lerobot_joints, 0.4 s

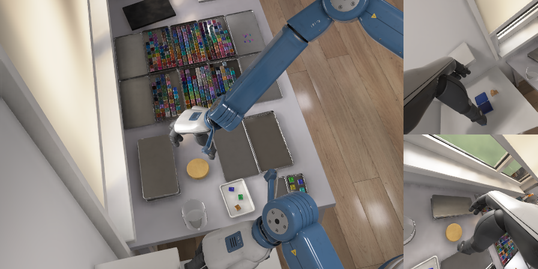R joints -60 130 27 89 66 -44 94, 817 -580 161, 0 1 -100, 75 -66 0, 108, tips 22 2 176, 33 131 178, 9 131 178, -14 57 94, -30 55 84. L joints 89 13 -71 90 53 -97 68, 794 -89 425, 0 0 -100, -100 0 0, 136, tips 22 15 175, 30 -149 177, 6 -149 178, -18 -150 173, -40 -147 146. Torso joints 385. Camera 821 281 1527, -2 -55 -83, -98 19 -10
{"right_j1.pos": -60.4, "right_j2.pos": 129.9, "right_j3.pos": 26.7, "right_j4.pos": 88.6, "right_j5.pos": 65.5, "right_j6.pos": -44.0, "right_j7.pos": 94.4, "right_grip.pos": 79, "right_thumb_x.pos": 21.6, "right_thumb_y.pos": 1.7, "right_thumb_z.pos": 176.4, "right_index_x.pos": 33.4, "right_index_y.pos": 130.7, "right_index_z.pos": 177.7, "right_middle_x.pos": 8.9, "right_middle_y.pos": 131.0, "right_middle_z.pos": 177.7, "right_ring_x.pos": -13.8, "right_ring_y.pos": 57.1, "right_ring_z.pos": 93.6, "right_little_x.pos": -30.0, "right_little_y.pos": 55.4, "right_little_z.pos": 84.4, "left_j1.pos": 89.0, "left_j2.pos": 12.9, "left_j3.pos": -70.9, "left_j4.pos": 90.1, "left_j5.pos": 52.6, "left_j6.pos": -97.3, "left_j7.pos": 68.3, "left_grip.pos": 100, "left_thumb_x.pos": 21.5, "left_thumb_y.pos": 15.5, "left_thumb_z.pos": 175.3, "left_index_x.pos": 29.9, "left_index_y.pos": -148.6, "left_index_z.pos": 176.9, "left_middle_x.pos": 5.7, "left_middle_y.pos": -149.1, "left_middle_z.pos": 177.9, "left_ring_x.pos": -17.7, "left_ring_y.pos": -149.8, "left_ring_z.pos": 172.6, "left_little_x.pos": -39.8, "left_little_y.pos": -147.1, "left_little_z.pos": 145.8, "t1.pos": 384.5}

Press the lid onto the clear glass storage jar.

{"right_j1.pos": -59.9, "right_j2.pos": 130.0, "right_j3.pos": 26.4, "right_j4.pos": 88.7, "right_j5.pos": 66.0, "right_j6.pos": -44.2, "right_j7.pos": 94.0, "right_grip.pos": 79, "right_thumb_x.pos": 21.7, "right_thumb_y.pos": 1.8, "right_thumb_z.pos": 176.4, "right_index_x.pos": 33.3, "right_index_y.pos": 130.7, "right_index_z.pos": 177.7, "right_middle_x.pos": 8.8, "right_middle_y.pos": 131.1, "right_middle_z.pos": 177.7, "right_ring_x.pos": -13.9, "right_ring_y.pos": 57.4, "right_ring_z.pos": 93.4, "right_little_x.pos": -29.7, "right_little_y.pos": 55.3, "right_little_z.pos": 84.5, "left_j1.pos": 90.7, "left_j2.pos": 12.4, "left_j3.pos": -70.1, "left_j4.pos": 89.0, "left_j5.pos": 53.9, "left_j6.pos": -98.2, "left_j7.pos": 67.5, "left_grip.pos": 100, "left_thumb_x.pos": 21.5, "left_thumb_y.pos": 15.5, "left_thumb_z.pos": 175.3, "left_index_x.pos": 29.9, "left_index_y.pos": -148.6, "left_index_z.pos": 176.9, "left_middle_x.pos": 5.7, "left_middle_y.pos": -149.1, "left_middle_z.pos": 177.9, "left_ring_x.pos": -17.7, "left_ring_y.pos": -149.8, "left_ring_z.pos": 172.6, "left_little_x.pos": -39.8, "left_little_y.pos": -147.1, "left_little_z.pos": 145.8, "t1.pos": 361.5}
